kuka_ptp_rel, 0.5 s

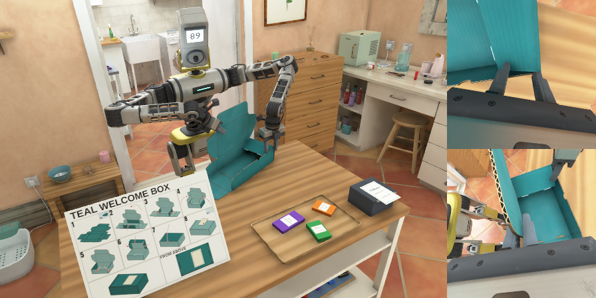R joints 99 53 -95 120 125 -53 135, 346 -47 205, -13 70 -70, 98 19 0, 7. L joints 109 33 -125 99 108 -69 51, 431 162 76, -10 2 -100, 10 99 1, 40. Torso joints 434. Base. Camera 1406 -640 800, -76 43 -49, 52 85 -6

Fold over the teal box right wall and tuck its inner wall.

R: PTP_REL {A1 -0.67, A2 -0.88, A3 2.60, A4 -3.22, A5 5.97, A6 -6.21, A7 -6.12}
R: GRIP(0.4)
L: PTP_REL {A1 -3.11, A2 1.64, A3 4.88, A4 -5.46, A5 6.84, A6 -8.10, A7 -0.58}
L: GRIP(51.4)
